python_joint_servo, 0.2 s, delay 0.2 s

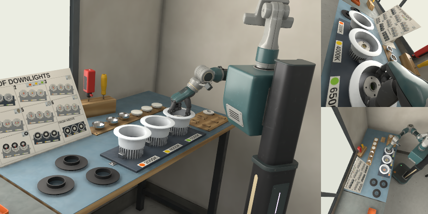R joints 79 22 -86 114 75 -58 9, 388 147 77, 0 0 -100, 11 99 0, 35, tips 15 12 124, 15 80 125, 7 45 63, -10 42 56, -22 42 51. Torso joints 642. Base. Camera -1002 878 664, 86 -39 -33, -39 -92 9
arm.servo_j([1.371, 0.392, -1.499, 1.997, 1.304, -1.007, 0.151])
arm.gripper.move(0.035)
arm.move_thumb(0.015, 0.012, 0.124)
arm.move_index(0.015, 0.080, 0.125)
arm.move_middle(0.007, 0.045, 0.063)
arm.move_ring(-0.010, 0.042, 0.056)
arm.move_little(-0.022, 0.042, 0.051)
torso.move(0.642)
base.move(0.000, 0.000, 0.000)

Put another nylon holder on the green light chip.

arm.servo_j([1.364, 0.394, -1.504, 1.998, 1.295, -1.003, 0.150])
arm.move_thumb(0.015, 0.011, 0.124)
arm.move_middle(0.007, 0.044, 0.063)
arm.move_ring(-0.010, 0.042, 0.057)
arm.move_little(-0.021, 0.041, 0.051)
